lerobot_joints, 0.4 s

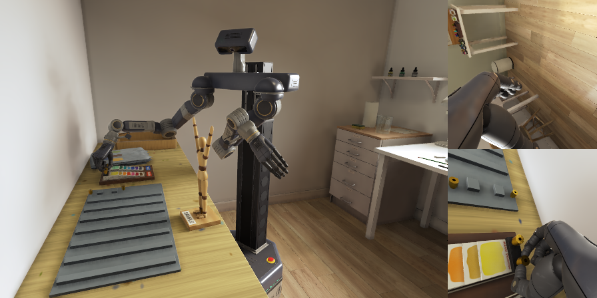R joints 69 54 -65 68 69 -66 -38, 542 -427 49, -1 -1 -100, 92 39 -1, 3, tips 17 34 107, 18 61 109, 7 43 74, -10 40 66, -21 39 59. L joints -69 45 81 135 -95 -94 -35, 199 341 186, -70 29 -65, -58 -76 29, 96, tips 15 12 123, 21 -106 124, 4 -106 125, -13 -107 122, -28 -104 102. Torso joints 516. Base. Camera 1057 882 533, -70 -66 -27, -69 72 1
{"right_j1.pos": 68.9, "right_j2.pos": 54.3, "right_j3.pos": -64.9, "right_j4.pos": 68.4, "right_j5.pos": 68.7, "right_j6.pos": -66.0, "right_j7.pos": -37.8, "right_grip.pos": 4, "right_thumb_x.pos": 17.4, "right_thumb_y.pos": 33.8, "right_thumb_z.pos": 106.7, "right_index_x.pos": 17.8, "right_index_y.pos": 61.4, "right_index_z.pos": 108.8, "right_middle_x.pos": 6.7, "right_middle_y.pos": 43.1, "right_middle_z.pos": 74.2, "right_ring_x.pos": -9.9, "right_ring_y.pos": 39.8, "right_ring_z.pos": 65.7, "right_little_x.pos": -21.2, "right_little_y.pos": 38.7, "right_little_z.pos": 59.0, "left_j1.pos": -69.0, "left_j2.pos": 45.2, "left_j3.pos": 80.9, "left_j4.pos": 134.9, "left_j5.pos": -95.1, "left_j6.pos": -93.6, "left_j7.pos": -35.1, "left_grip.pos": 100, "left_thumb_x.pos": 15.0, "left_thumb_y.pos": 12.0, "left_thumb_z.pos": 123.1, "left_index_x.pos": 21.1, "left_index_y.pos": -105.7, "left_index_z.pos": 124.2, "left_middle_x.pos": 4.0, "left_middle_y.pos": -106.2, "left_middle_z.pos": 125.3, "left_ring_x.pos": -12.5, "left_ring_y.pos": -106.9, "left_ring_z.pos": 121.5, "left_little_x.pos": -28.2, "left_little_y.pos": -104.4, "left_little_z.pos": 102.2, "t1.pos": 515.8, "forward.pos": 0.0, "left.pos": 0.0, "turn_left.pos": 0.0}

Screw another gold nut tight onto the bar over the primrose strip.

{"right_j1.pos": 67.4, "right_j2.pos": 55.6, "right_j3.pos": -63.7, "right_j4.pos": 64.7, "right_j5.pos": 73.7, "right_j6.pos": -68.5, "right_j7.pos": -46.4, "right_grip.pos": 0, "right_thumb_x.pos": 18.8, "right_thumb_y.pos": 47.9, "right_thumb_z.pos": 97.9, "right_index_x.pos": 21.2, "right_index_y.pos": 44.3, "right_index_z.pos": 98.1, "right_middle_x.pos": 6.6, "right_middle_y.pos": 43.2, "right_middle_z.pos": 71.5, "right_ring_x.pos": -9.9, "right_ring_y.pos": 39.8, "right_ring_z.pos": 62.9, "right_little_x.pos": -20.2, "right_little_y.pos": 38.8, "right_little_z.pos": 56.2, "left_j1.pos": -68.9, "left_j2.pos": 45.2, "left_j3.pos": 80.9, "left_j4.pos": 135.0, "left_j5.pos": -95.1, "left_j6.pos": -93.6, "left_j7.pos": -35.2, "left_grip.pos": 100, "left_thumb_x.pos": 15.0, "left_thumb_y.pos": 12.0, "left_thumb_z.pos": 123.1, "left_index_x.pos": 21.1, "left_index_y.pos": -105.7, "left_index_z.pos": 124.2, "left_middle_x.pos": 4.0, "left_middle_y.pos": -106.2, "left_middle_z.pos": 125.3, "left_ring_x.pos": -12.6, "left_ring_y.pos": -106.9, "left_ring_z.pos": 121.5, "left_little_x.pos": -28.2, "left_little_y.pos": -104.4, "left_little_z.pos": 102.2, "t1.pos": 515.8, "forward.pos": 0.0, "left.pos": 0.0, "turn_left.pos": 0.0}
